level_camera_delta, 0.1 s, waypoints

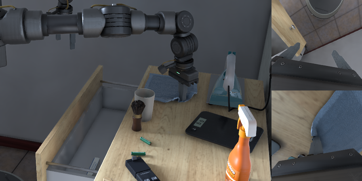R 212 776 1465, 7 100 5, -59 0 81, 0. L -262 714 1796, 0 100 0, -61 0 80, 110. Camera 1632, 2 46 89, 100 -5 0

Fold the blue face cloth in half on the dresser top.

R501503499500501500522 L501500500
